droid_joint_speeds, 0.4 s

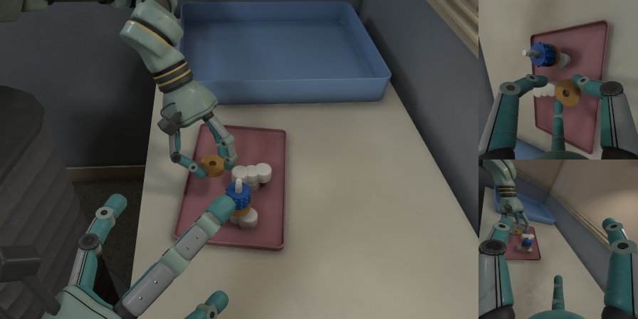R joints 29 33 -7 124 -108 70 -133, 475 -94 270, 37 93 -7, 93 -37 1, 142, tips 0 -82 147, 71 41 147, -71 41 147. L joints 59 58 -66 137 -154 90 -102, 450 191 83, 47 -27 -84, -80 -54 -28, 47, tips 0 32 147, 24 -14 146, -29 -17 147. Torso joints 281. Camera 553 -290 594, -9 69 -72, 99 16 3

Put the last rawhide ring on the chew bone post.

[0.00, 0.00, 0.00, 0.01, 0.00, 0.00, 0.01, 0.00, 0.000, 0.000, 0.000, 0.000, 0.000, 0.000, 0.000, 0.000, 0.000, 0.32, -0.24, 0.02, -0.37, 0.21, 0.14, -0.21, 0.77, 0.000, 0.005, 0.000, 0.005, -0.003, 0.000, -0.007, -0.003, 0.001, 0.000]
